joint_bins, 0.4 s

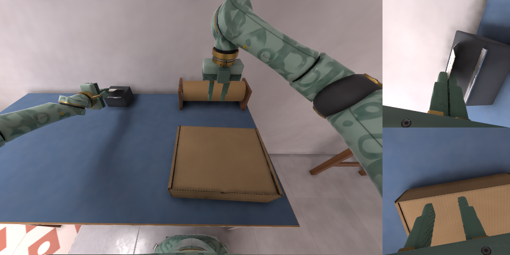R joints 98 18 -68 80 138 -140 114, 558 -88 1024, 1 2 -100, 0 -100 -2, 34. L joints 85 55 -94 69 -4 -14 14, 751 437 923, 95 -3 -30, -30 -1 -95, 0. Torso joints 260. Base. Head 0 49. Camera 177 0 1292, 66 0 -75, 0 -100 0

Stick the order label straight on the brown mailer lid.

128 128 128 128 128 128 128 79 133 130 125 132 132 126 126 0 128 128 128 128 128 128
